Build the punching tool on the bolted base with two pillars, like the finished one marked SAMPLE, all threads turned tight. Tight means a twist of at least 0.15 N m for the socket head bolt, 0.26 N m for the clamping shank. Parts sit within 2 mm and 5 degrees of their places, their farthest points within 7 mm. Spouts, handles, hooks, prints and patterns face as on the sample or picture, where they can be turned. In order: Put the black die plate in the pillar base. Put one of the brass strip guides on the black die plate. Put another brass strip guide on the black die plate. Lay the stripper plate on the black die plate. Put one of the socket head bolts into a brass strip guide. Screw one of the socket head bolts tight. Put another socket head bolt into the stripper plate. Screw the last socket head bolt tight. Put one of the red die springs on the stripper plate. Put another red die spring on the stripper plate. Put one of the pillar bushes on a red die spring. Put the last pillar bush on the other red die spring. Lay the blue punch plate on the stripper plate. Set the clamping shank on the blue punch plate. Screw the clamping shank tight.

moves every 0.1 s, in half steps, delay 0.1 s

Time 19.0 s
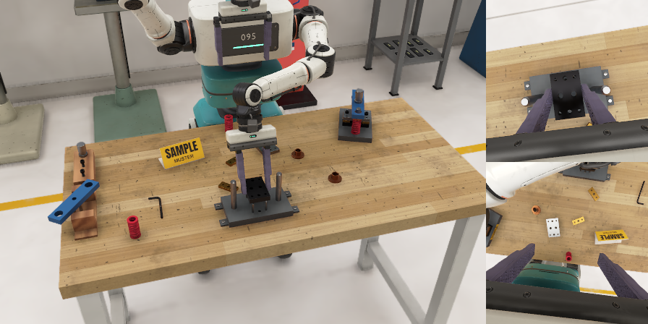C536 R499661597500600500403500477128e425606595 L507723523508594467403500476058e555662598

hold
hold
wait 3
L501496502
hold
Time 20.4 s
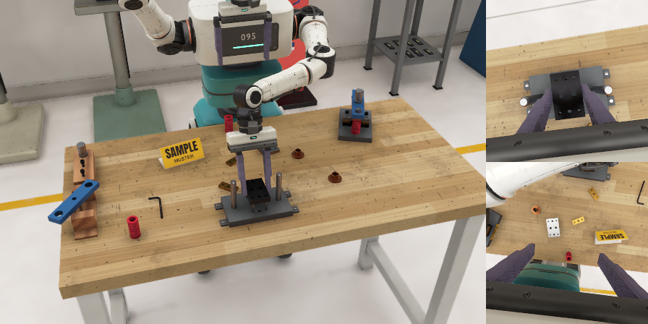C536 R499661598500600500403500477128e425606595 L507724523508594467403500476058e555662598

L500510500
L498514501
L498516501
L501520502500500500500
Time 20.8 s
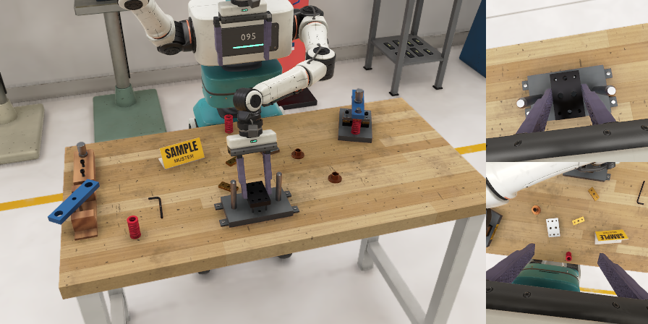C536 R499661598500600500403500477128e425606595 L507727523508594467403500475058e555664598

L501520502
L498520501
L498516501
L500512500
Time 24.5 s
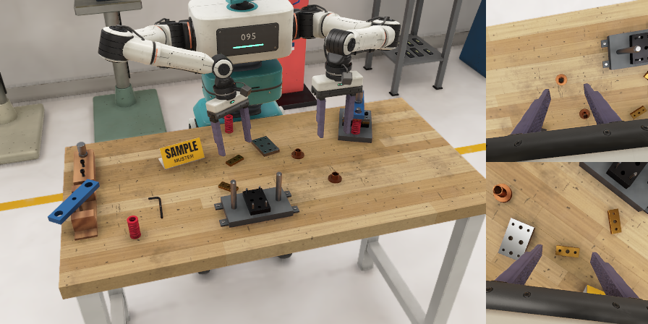C536 R491729581513598486426501433093e412638579 L565697556501600494403500476068e605649617

R499516498500500500495 L554496532508498502500e529500529
R499504498500500500500 L532498520507498500500e514502515
R499500498500500500495 L513500508
hold
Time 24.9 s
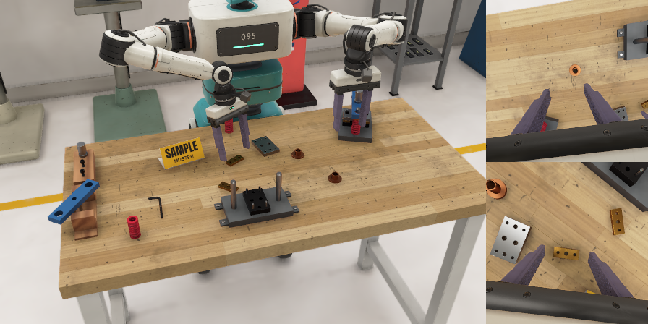C536 R491732581514598486427500432083e413640577 L575696562500600500403500475068e612648624

R500500500500500500495
hold
hold
hold
R500508500
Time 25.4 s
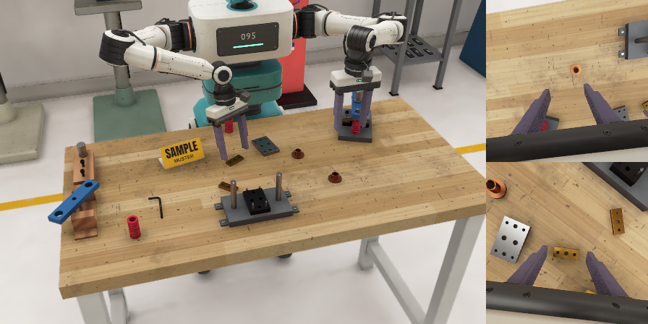C536 R491733581514598486427500432078e413640577 L575696562500600500403500475068e612648624

R498516501
R499524503
R501528502
R500524500
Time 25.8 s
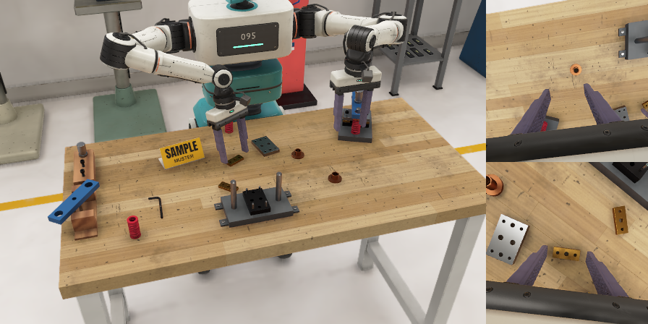C536 R491736581514598486427500432078e413642577 L575696562500600500403500475068e612648624

R500516500
hold
hold
hold
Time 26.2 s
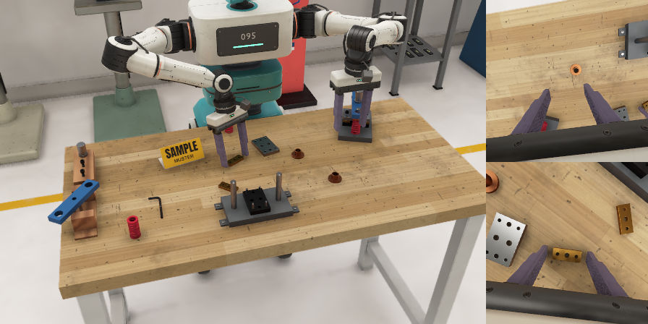C536 R491739581514598486427500432078e414644576 L575696562500600500403500475068e612648624

R500500500498498501460
R499500498498498501460
R500500500500500500460
R500500500500500500460
R500500500500500500490
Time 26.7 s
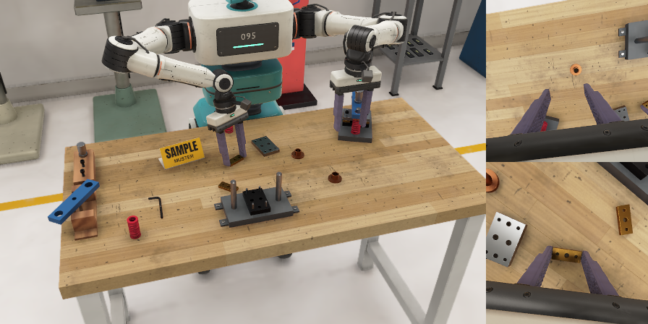C536 R491739581513598485427500432057e414644576 L575696562500600500403500475068e612648624

R500500500500500500490
R500500500500500500490
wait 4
R500496500500500500504
R500492500
R502480492500502500500e499482506
R505466482500504500500
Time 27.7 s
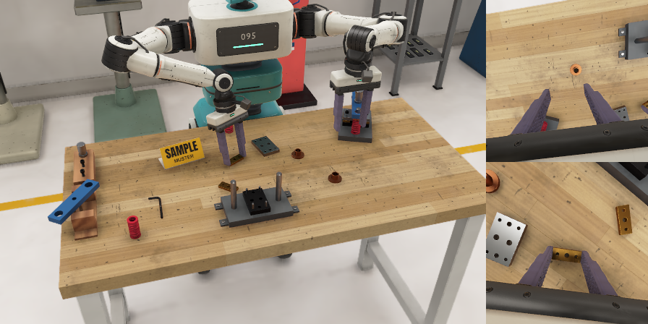C536 R491739581513598485427500431057e414644576 L575696562500600500403500475068e612648624

R510452465500508500500
R514444445500512500500
R520442425500516500500
R524444413500520500500
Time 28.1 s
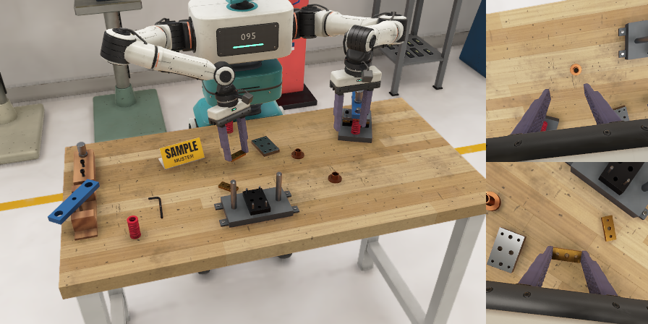C536 R493729574512598485423500436057e414638578 L575696562500600500403500475068e612648624

R527446406500522500500
R528450403500522500500e537486495
R528456400500520500500e543488493
R527458399497522499500e549494492
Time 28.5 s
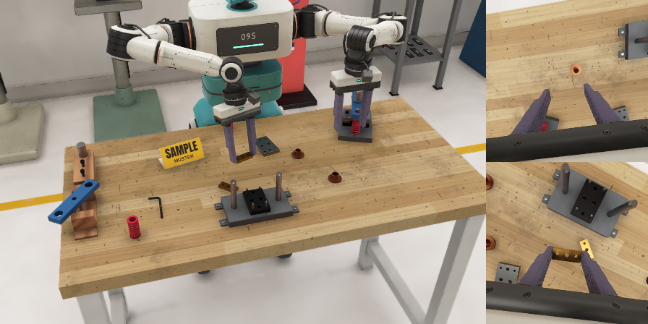C536 R499718554510598484414500449057e420636577 L575696562500600500403500475068e612649624

R527464399497522499500e556500490
R527472399497522499500
R526492404497522499500
R524514413497520499500
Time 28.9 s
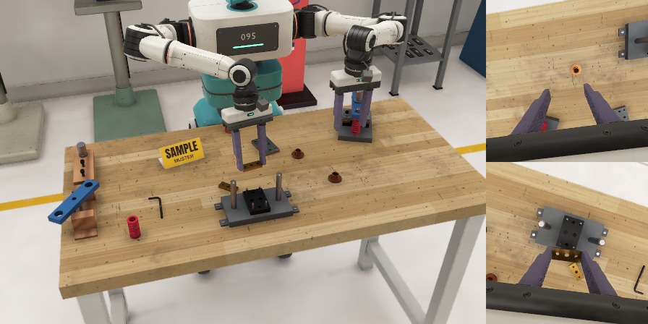C536 R504710535507598483408500461057e432636575 L575696562500600500403500475068e612648624

R519540430497514499500
R513558451496510501500
R506560472496506501500
R501550487
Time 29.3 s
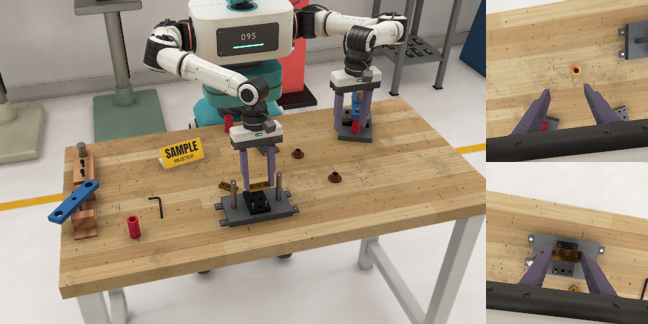C536 R509717517505598482403500474057e444643572 L575696562500600500403500475068e612648624

R499530496499502498500
R499514498
R500504500500500500500
hold
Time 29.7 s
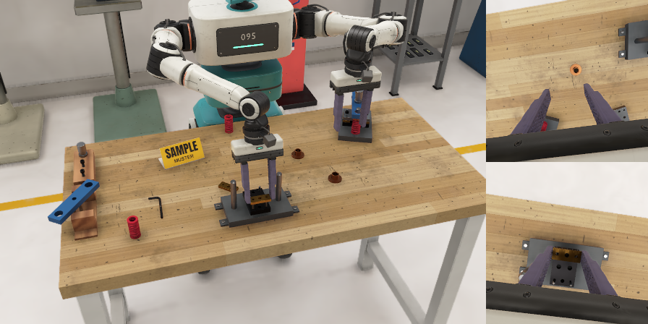C536 R509724515505598480403500476057e445647571 L575696562500600500403500475068e612648624

hold
R500500500
R500502500500498500500
R501508502
R500510500
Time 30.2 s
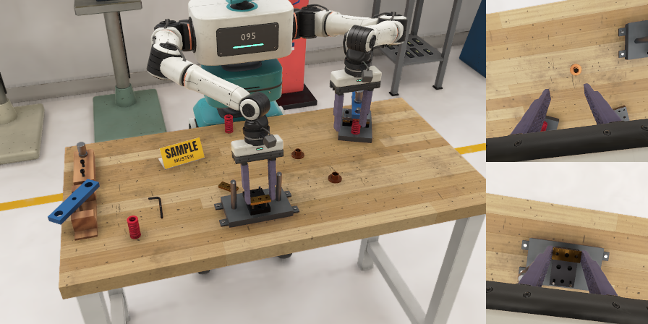C536 R509725515505598481403500475057e445648571 L575696562500600500403500475068e612649624

R498514501
R498516501
R498524501
R498530501
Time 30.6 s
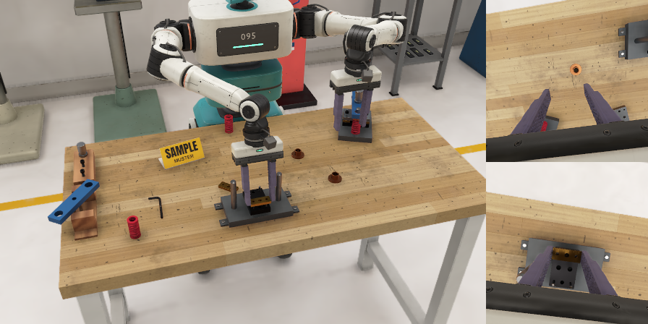C536 R509726516505598480403499474057e445648571 L575696562500600500403500475068e612648624

R498534501
R498538501
hold
hold
R498530501
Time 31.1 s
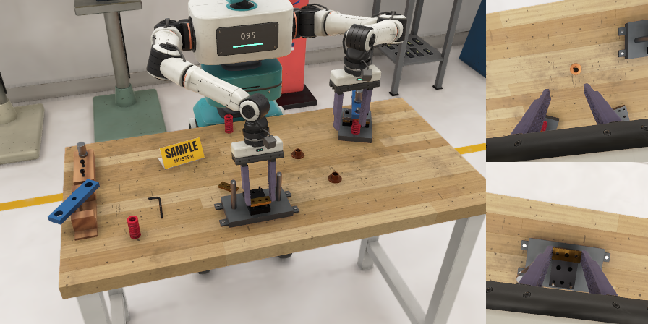C536 R509726516505598479403499475057e445649571 L575696563500600500403500475068e612649624

R498520501
R498508501
R498498501
R499492503
